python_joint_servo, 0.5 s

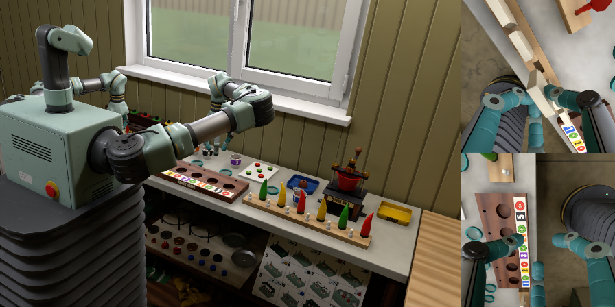R joints 109 34 -104 94 -108 104 55, 524 -176 237, 0 0 -100, -87 50 0, 43, tips 0 -30 147, 26 15 147, -25 15 147. L joints 84 45 -81 68 -133 112 -14, 592 377 136, 0 -1 -100, 100 1 0, 7, tips 0 16 146, 6 -8 142, -4 -7 143. Torso joints 388. Base. Camera -574 -813 809, 80 42 -42, 49 -87 7
right.servo_j([1.895, 0.593, -1.809, 1.644, -1.880, 1.811, 0.966])
right.gripper.move(0.043)
right.move_thumb(0.000, -0.030, 0.147)
right.move_index(0.026, 0.015, 0.147)
right.move_middle(-0.025, 0.015, 0.147)
left.servo_j([1.458, 0.788, -1.409, 1.183, -2.316, 1.963, -0.246])
left.gripper.move(0.007)
left.move_thumb(0.000, 0.016, 0.146)
left.move_index(0.006, -0.008, 0.142)
left.move_middle(-0.004, -0.007, 0.143)
torso.move(0.388)
base.move(0.000, 0.000, 0.000)

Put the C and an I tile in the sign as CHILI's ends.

right.servo_j([1.741, 0.375, -1.802, 1.425, -1.917, 1.712, 1.021])
right.move_index(0.025, 0.015, 0.147)
left.servo_j([1.564, 0.605, -1.426, 1.222, -2.341, 2.094, -0.031])
left.gripper.move(0.033)
left.move_thumb(0.000, -0.018, 0.122)
left.move_index(-0.024, 0.014, 0.111)
left.move_middle(0.026, 0.016, 0.109)
